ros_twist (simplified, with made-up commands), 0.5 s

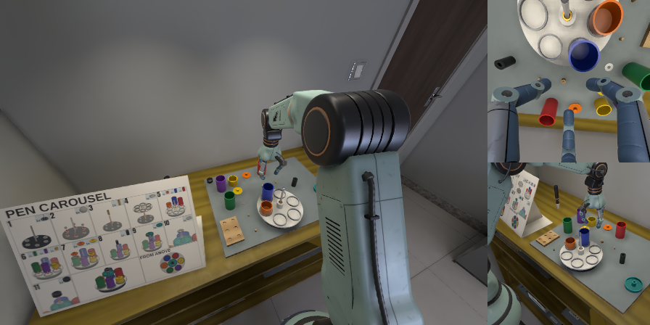R 512 -125 163, 1 -2 -100, 43 90 -1, 59, tips 0 -37 146, 32 19 147, -33 19 146. Base. Camera 50 178 649, 72 -30 -62, -38 -93 0

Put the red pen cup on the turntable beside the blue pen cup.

twist: {linear: {x: 0.205, y: -0.079, z: -0.048}, angular: {x: 0.01, y: -0.02, z: 0.00}}
gripper: {position: 0.059}
thumb: {thumb_x: 0.000, thumb_y: 0.000, thumb_z: 0.000}
index: {index_x: 0.000, index_y: 0.000, index_z: 0.000}
middle: {middle_x: 0.000, middle_y: 0.000, middle_z: 0.000}
cmd_vel: {linear: {x: 0.000, y: 0.000}, angular: {z: 0.000}}
